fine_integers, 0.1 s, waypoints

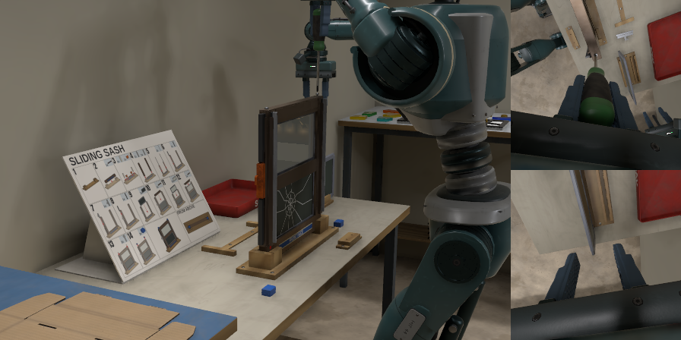R 490 -440 314, -1 -1 -100, 100 3 -2, 44. L 367 -158 526, 2 1 -100, 84 -54 1, 29. Base. Camera -308 1478 558, 45 -87 -21, -89 -46 0
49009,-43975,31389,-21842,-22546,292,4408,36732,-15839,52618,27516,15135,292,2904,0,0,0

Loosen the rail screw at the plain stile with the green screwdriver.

49027,-43977,31440,-21847,-22551,288,4407,36747,-15890,52879,31462,1514,162,39,30,48,0
